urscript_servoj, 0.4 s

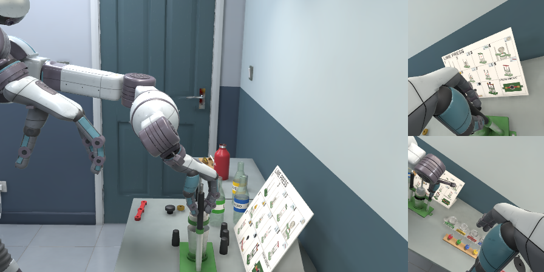R joints -2 65 58 129 79 -97 17, 432 -542 445, 0 0 -100, 100 0 0, 119, tips 21 -14 152, 30 130 154, 6 130 155. L joints 102 -3 -96 78 49 -98 112, 732 -242 214, 4 0 -100, -86 -50 -3, 19, tips 22 -38 153, 30 -78 154, 6 -78 155. Torso joints 511. Base. Camera 658 -1318 702, 7 97 -25, 100 -6 4
servoj([-0.0268, 1.1290, 1.0194, 2.2532, 1.3742, -1.6999, 0.2936]) # right
rq_move(0) # right
set_thumb([0.021, -0.014, 0.152]) # right
set_index([0.030, 0.130, 0.154]) # right
set_middle([0.006, 0.130, 0.155]) # right
servoj([1.7847, -0.0601, -1.6693, 1.3641, 0.8477, -1.7110, 1.9569]) # left
rq_move(214) # left
set_thumb([0.022, -0.038, 0.153]) # left
set_index([0.030, -0.078, 0.154]) # left
set_middle([0.006, -0.078, 0.155]) # left
set_torso([0.511])
set_base([0.000, 0.000, 0.0000])

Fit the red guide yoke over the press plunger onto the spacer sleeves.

servoj([-0.0246, 1.1303, 1.0228, 2.2531, 1.3768, -1.7015, 0.2943]) # right
servoj([1.8544, -0.0527, -1.6219, 1.3896, 0.8994, -1.7620, 1.9311]) # left
rq_move(187) # left
set_thumb([0.022, -0.032, 0.153]) # left
set_index([0.030, -0.084, 0.154]) # left
set_middle([0.006, -0.084, 0.154]) # left
set_torso([0.510])
set_base([0.000, 0.000, 0.0002])
